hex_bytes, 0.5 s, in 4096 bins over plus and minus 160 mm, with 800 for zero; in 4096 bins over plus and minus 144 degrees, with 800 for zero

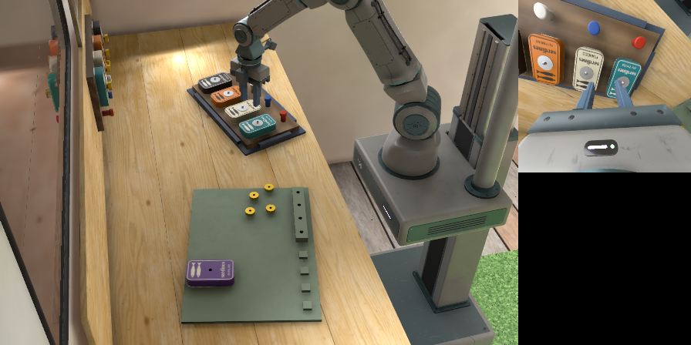R -35 1066 1535, 0 100 0, 77 0 -63, 37. Base. Camera 1174, -1 66 75, 100 1 0

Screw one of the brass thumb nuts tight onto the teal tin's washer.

411C5D80C7FC802752AA8800800800
